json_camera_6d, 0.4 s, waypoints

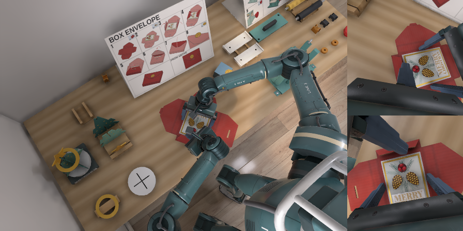R 98 25 1076, -12 60 79, -94 -32 10, 110. L 63 83 1031, -40 -12 91, 71 -67 22, 0. Base. Camera 1871, 0 -30 -96
{"right": {"position": [0.098, 0.025, 1.076], "rotation": [-0.319, 0.732, -0.601, -0.940, -0.325, 0.103], "gripper": 0.110}, "left": {"position": [0.063, 0.083, 1.031], "rotation": [-0.583, -0.729, -0.358, 0.706, -0.673, 0.221], "gripper": 0.000}, "base": [0.000, 0.000, 0.000]}

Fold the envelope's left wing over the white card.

{"right": {"position": [0.098, 0.027, 1.082], "rotation": [-0.322, 0.732, -0.600, -0.940, -0.322, 0.112], "gripper": 0.110}, "left": {"position": [0.058, 0.095, 1.034], "rotation": [-0.585, -0.729, -0.356, 0.707, -0.673, 0.218], "gripper": 0.000}, "base": [0.000, 0.000, 0.000]}
